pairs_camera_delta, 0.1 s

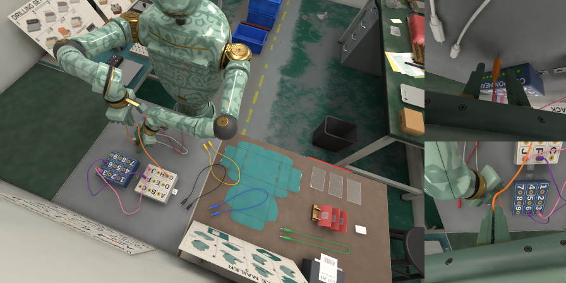R -294 -70 705, -7 45 89, -15 88 -45, 2. L -344 27 901, -58 62 53, 41 79 -46, 34. Base. Camera 875, 6 -45 -89

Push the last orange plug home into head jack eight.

R: position x=+0 y=+0 z=+0 grip=-1 | L: position x=-1 y=+1 z=+0 rotation rx=-0.1 ry=-0.2 rz=+0.1
